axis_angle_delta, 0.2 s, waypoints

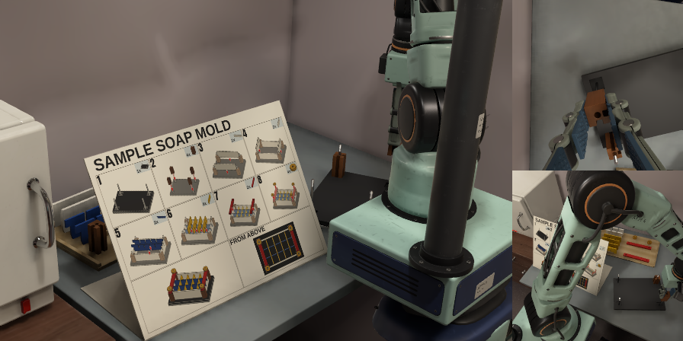R 316 -324 143, 0 1 -100, -38 92 0, 23. Base. Camera -556 1011 796, 62 -65 -43, -71 -70 3

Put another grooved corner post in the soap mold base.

position: 0.0 0.0 -0.4; rotation: 0.23 -0.18 0.96 0.2; gripper: 1.3
base: 0.0 0.0 0.0
